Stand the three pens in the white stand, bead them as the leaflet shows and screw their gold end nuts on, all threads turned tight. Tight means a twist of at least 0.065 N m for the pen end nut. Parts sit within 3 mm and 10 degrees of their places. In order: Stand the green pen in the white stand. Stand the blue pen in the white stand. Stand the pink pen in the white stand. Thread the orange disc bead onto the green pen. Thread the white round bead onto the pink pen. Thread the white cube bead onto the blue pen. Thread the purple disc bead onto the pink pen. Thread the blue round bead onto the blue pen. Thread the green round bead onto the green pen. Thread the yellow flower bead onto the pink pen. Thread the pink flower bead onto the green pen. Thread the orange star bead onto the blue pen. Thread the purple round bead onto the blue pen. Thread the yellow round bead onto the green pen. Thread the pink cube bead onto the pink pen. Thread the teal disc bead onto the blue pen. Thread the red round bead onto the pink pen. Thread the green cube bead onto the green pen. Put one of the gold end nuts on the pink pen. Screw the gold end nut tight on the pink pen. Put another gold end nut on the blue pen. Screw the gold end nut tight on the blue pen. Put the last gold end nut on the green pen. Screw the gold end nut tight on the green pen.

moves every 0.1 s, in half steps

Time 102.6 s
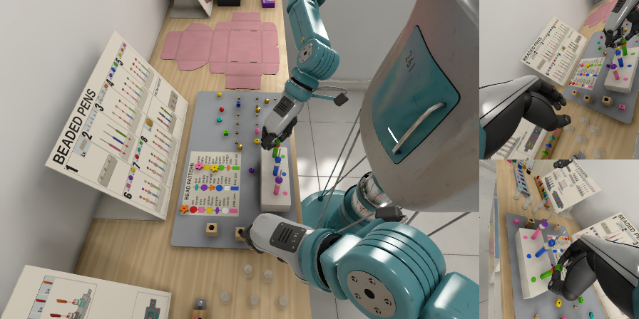C556 R522638352500600500421500438005t518532606i518559608m506543570e544585441 L512612278500600500585500447021t515471625i524436625m507435626e580552212

Rt500498500i500502500
Rt500497501i500502500
Rt500497500i500503500
Rt500495500i499506499m500500501
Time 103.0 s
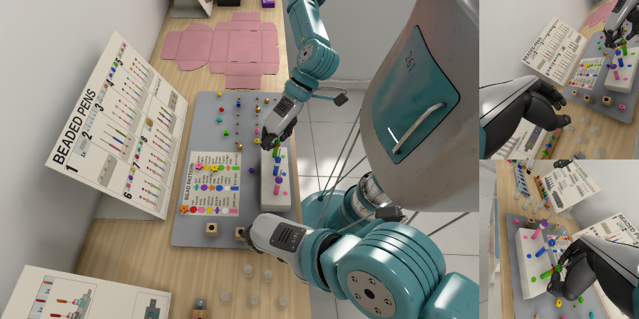C556 R522638352500600500421500438009t517529607i518562608m506543570e544585441 L512612278500600500585500447021t515471625i524436625m507435626e580552212

Rt500498499m500500502
Rt500499500m500500503
hold
Rm500500502
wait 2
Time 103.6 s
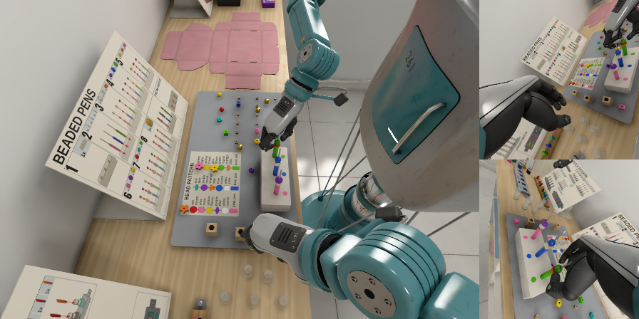C556 R522638352500600500421500438014t518527607i517567608m506543574e544585441 L512612278500600500585500447021t515471625i524436625m507435626e580552212

R500488500e494488501
R500472500e489480501
R500448500e486470503
R498428501t499497500i499503500e481462503
